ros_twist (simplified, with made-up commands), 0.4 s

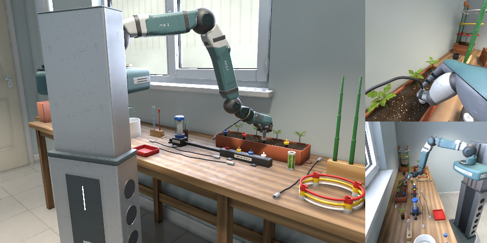R 508 -476 124, 66 -3 -75, 1 -100 5, 3, tips 16 34 124, 16 61 125, 6 43 69. Base. Camera -791 -603 459, 90 37 -22, 37 -93 -2

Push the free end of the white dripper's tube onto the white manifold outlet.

twist: {linear: {x: 0.000, y: 0.000, z: 0.000}, angular: {x: 0.00, y: 0.00, z: 0.00}}
gripper: {position: 0.015}
thumb: {thumb_x: 0.000, thumb_y: -0.001, thumb_z: -0.001}
index: {index_x: 0.001, index_y: 0.002, index_z: 0.000}
middle: {middle_x: 0.000, middle_y: 0.000, middle_z: 0.005}
cmd_vel: {linear: {x: 0.000, y: 0.000}, angular: {z: 0.000}}
